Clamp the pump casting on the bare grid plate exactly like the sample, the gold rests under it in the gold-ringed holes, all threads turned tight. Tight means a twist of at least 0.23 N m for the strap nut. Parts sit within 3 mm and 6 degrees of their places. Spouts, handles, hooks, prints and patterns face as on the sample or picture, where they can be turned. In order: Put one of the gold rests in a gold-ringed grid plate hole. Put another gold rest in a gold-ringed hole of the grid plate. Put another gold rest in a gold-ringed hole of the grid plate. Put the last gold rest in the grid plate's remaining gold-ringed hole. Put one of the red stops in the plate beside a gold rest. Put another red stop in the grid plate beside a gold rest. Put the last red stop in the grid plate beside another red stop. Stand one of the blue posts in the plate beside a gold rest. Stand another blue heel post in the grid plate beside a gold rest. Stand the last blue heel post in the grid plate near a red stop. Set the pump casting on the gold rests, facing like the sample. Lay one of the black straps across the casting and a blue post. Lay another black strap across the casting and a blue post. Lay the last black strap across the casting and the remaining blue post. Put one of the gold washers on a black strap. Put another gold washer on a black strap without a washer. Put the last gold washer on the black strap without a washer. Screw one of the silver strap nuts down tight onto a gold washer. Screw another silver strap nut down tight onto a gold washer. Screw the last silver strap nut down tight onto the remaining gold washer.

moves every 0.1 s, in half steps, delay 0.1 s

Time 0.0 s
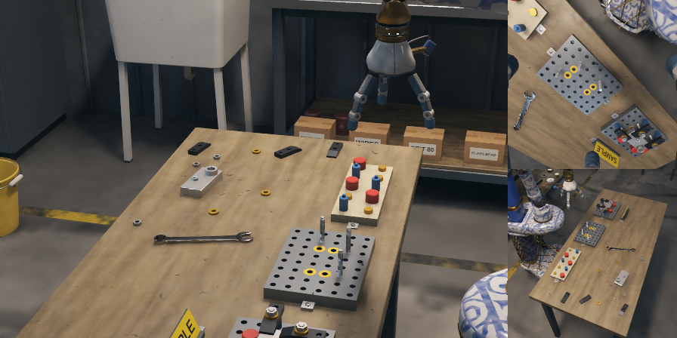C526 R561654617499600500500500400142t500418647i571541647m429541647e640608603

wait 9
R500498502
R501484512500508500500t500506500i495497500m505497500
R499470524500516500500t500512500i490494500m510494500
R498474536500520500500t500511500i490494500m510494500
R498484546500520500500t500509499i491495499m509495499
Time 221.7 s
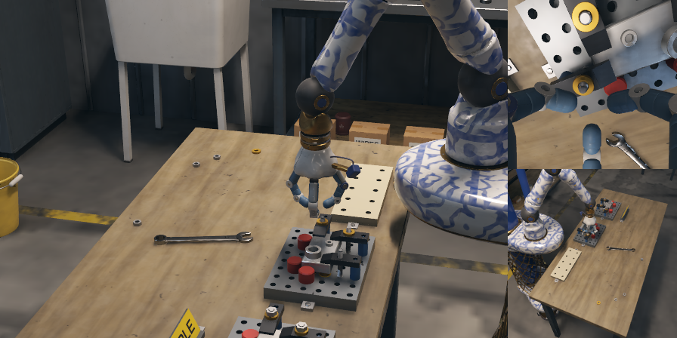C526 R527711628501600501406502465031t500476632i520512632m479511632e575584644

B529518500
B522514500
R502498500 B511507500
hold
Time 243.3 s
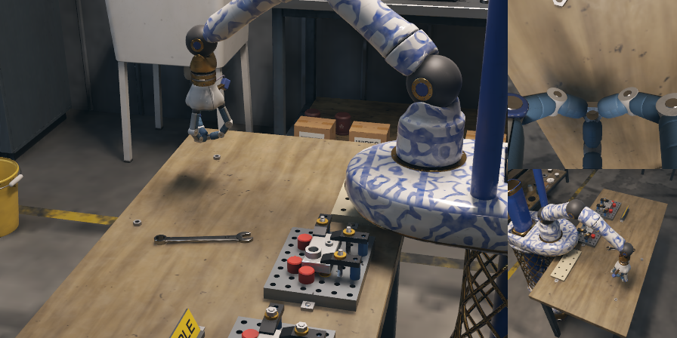C526 R470710719499600500552501414012t500486631i512507631m488507631e537604700

R560490392498436498500
R560496392498434498500
R560500390498434498500
R560500390498434498500
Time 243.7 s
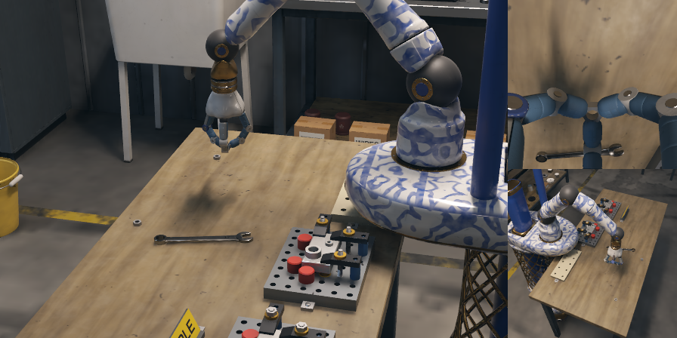C526 R483707696499600501585501448012t500486631i512507631m488507631e545591692

R558500390498432498500
R558500392498432498500
R560502392498432498500e517484480
R560502392498432498500e510494497
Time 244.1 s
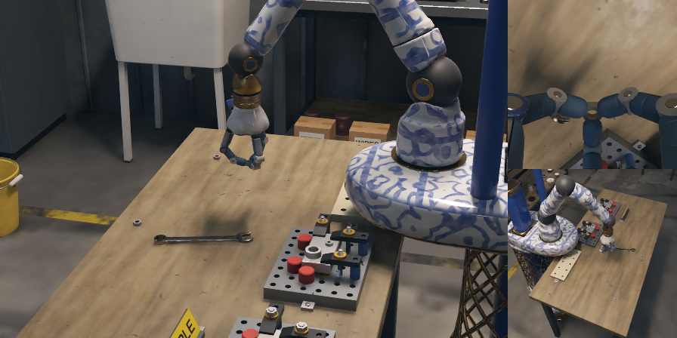C526 R496707672500600501600500496012t500486631i512507631m488507631e551585684

R559500394498434498500e501500506
R558500392496436500500e495500495
R558500392496436500500e485506490
R558500390498436498500e476512485
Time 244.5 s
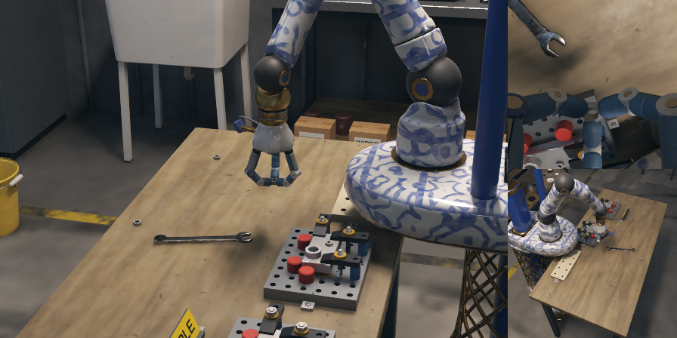C526 R510707648499600501589500545012t500486631i512507631m488507631e552584682

R558500390498438498500e469512470
R558502392498440498500
R560500392498444498500
R558500392498446500500
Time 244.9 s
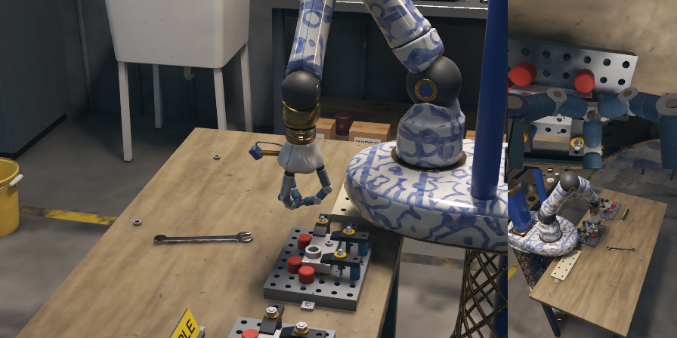C526 R523707625500600501558499582012t500486631i512507631m488507631e546585675

R555504394498450500500
R554510402498456498500
R539522430498466498500
R523532459498476500500
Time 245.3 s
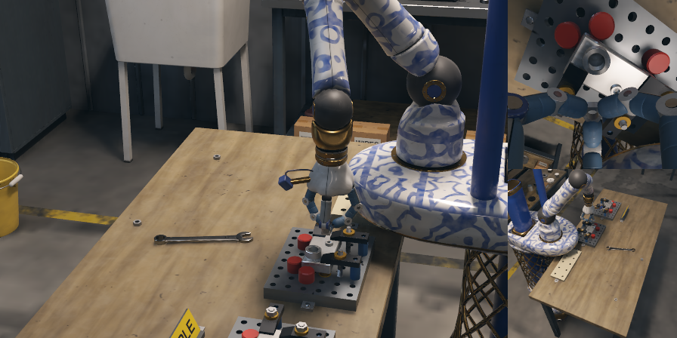C526 R536708602500600501523499597012t500486631i512507631m488507631e538590661

R510522481498488500500
hold
R500500502
hold
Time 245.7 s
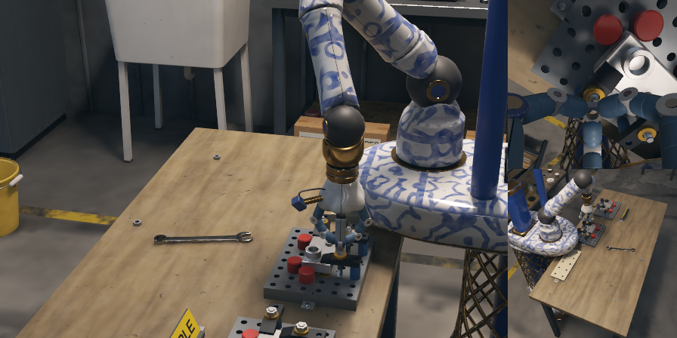C526 R539713596500600501512499599012t500486631i512507631m488507631e534594655

hold
R502504502498500500500
R503510504496500500500
R501514504
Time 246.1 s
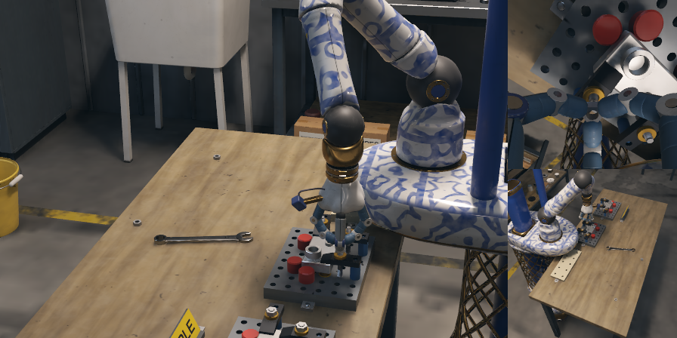C526 R539713596500600500512500599012t500486631i512507631m488507631e534594655

R500514502
R500510500
R500508500
R500508500
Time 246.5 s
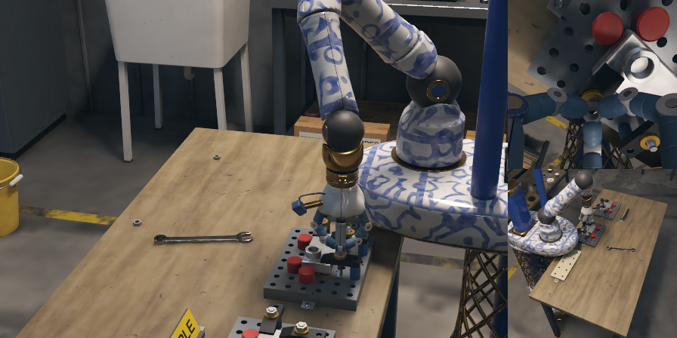C526 R539716597500600499512501599012t500486631i512507631m488507631e533595654

R500506500
hold
hold
R498502500500528500500
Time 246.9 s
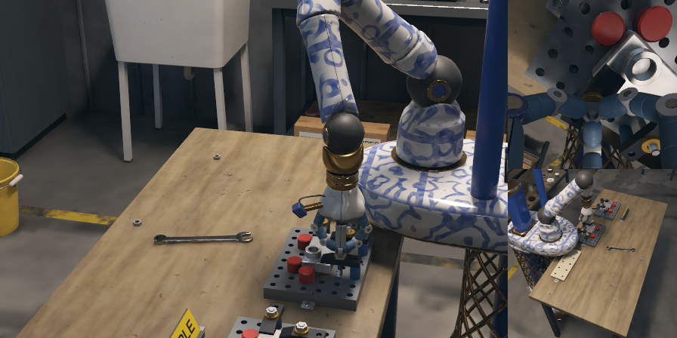C526 R539717597500600499512501599012t500486631i512507631m488507631e532595653

R498502500500558500500
R498502500500584500500
R498502500500602500500
R498502502500610502500
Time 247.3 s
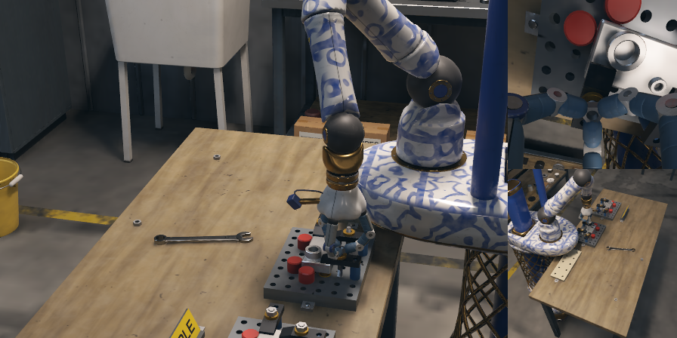C526 R539717597500600499557501582012t500486631i512507631m488507631e535593651

R498502502500612502500
R498502502500610500500
R498502502500610500500
R498502502502612500500
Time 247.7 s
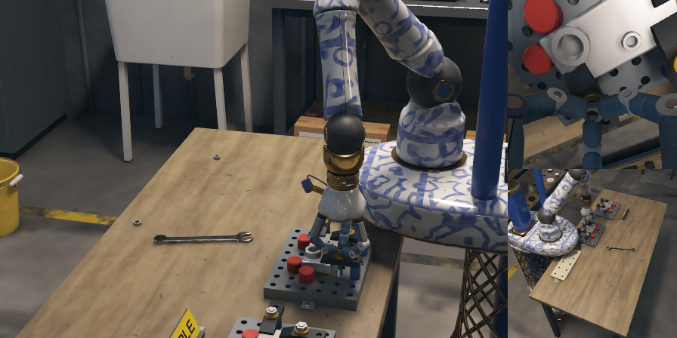C526 R539717597499600499599501513012t500486631i512507631m488507631e542588645

R498502502502612500500
R500502502500612502500
R500500502500610502500
R500500502500610500500
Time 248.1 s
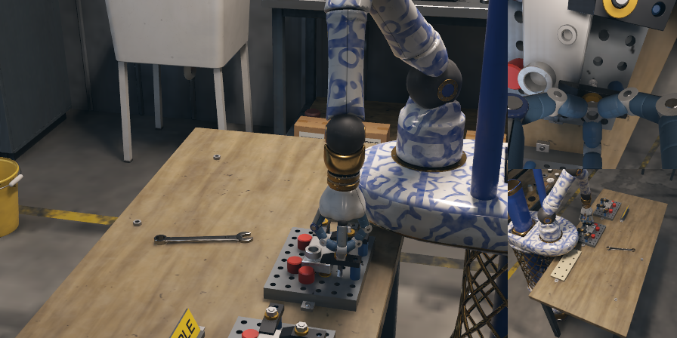C526 R539717597499600500576501435012t500486631i512507631m488507631e549586639

R500502502500610500500
R500500502500612500500
R500500502502608500500
R500500502502592500500
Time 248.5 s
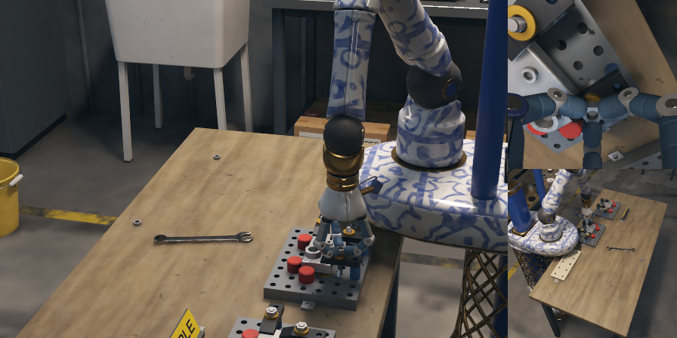C526 R539718597500600500502500400012t500486631i512507631m488507631e554584635

R500500502500570502500
R500500502500540502500
hold
hold
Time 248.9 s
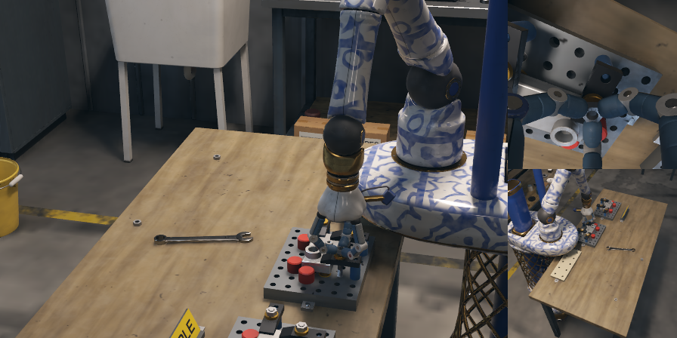C526 R539718597500600501460501409012t500486631i512507631m488507631e557584632

R500502500500524500500
R500502498500554500500
R498502498500578500500
R498502498500594500500
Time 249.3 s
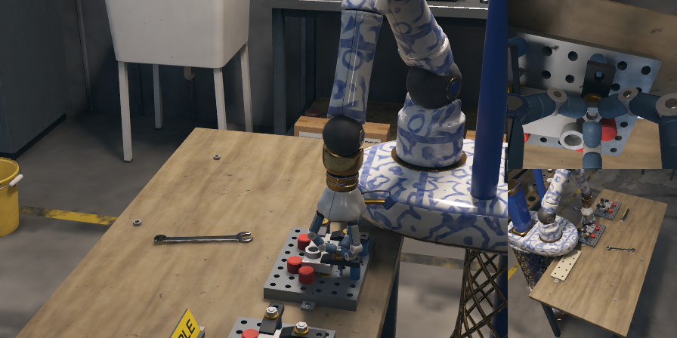C526 R539718597500600501436501423012t500486631i512507631m488507631e558584631

R500502498500600500500
R500502498500602500500
R500502498500602500500
R500502496500602500500
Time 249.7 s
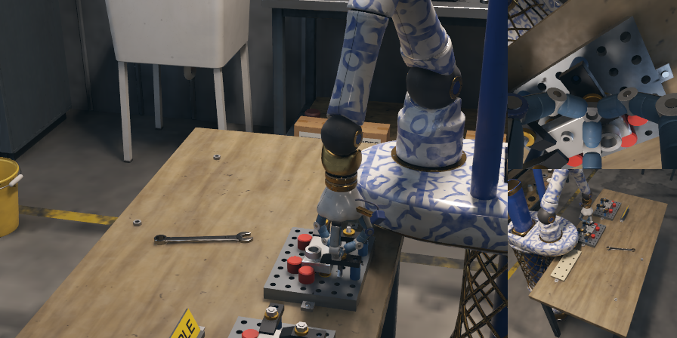C526 R539718597501600500401501488012t500486631i512507631m488507631e562583627

R500502496502602500500
R499502496502602502500e527504473
R499502494500602502500
R499502494500602500500
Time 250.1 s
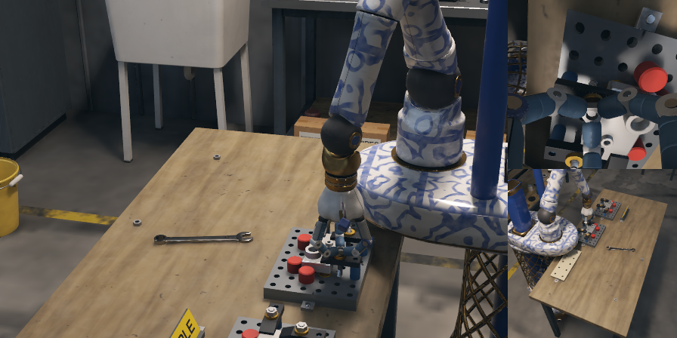C526 R539718597501600500421501561012t500486631i512507631m488507631e567584623

R499502494500602500500
R499502494500602502500
R499502494500604502500t500510494i486491489m517491487
R499502494500600500500t500507496i489493492m513493491
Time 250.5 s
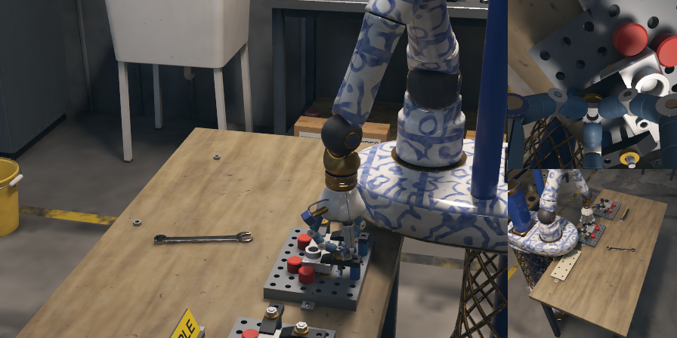C526 R539718597501600499487501599012t500487631i512508631m487507631e571584619

R499502494500584500500t500502498i496497497m505497497
R497502494500564500500t500499500i500499500m500499500
R497502494500536500500t500498500i501500500m498500500
Rt500497500i501500500m498500500
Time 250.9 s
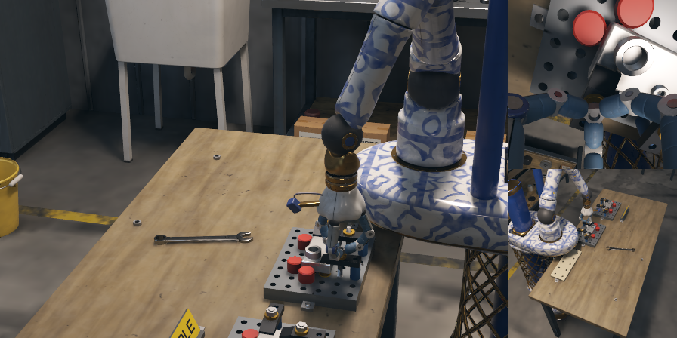C526 R539718596501600498543501590014t500486631i513509632m487509632e576585616

Rt500497500i501500499m498500499
R500500498500500500500t500496500i502501499m497501499
Ri502501499
R500500500500496500500i502501499m498500500
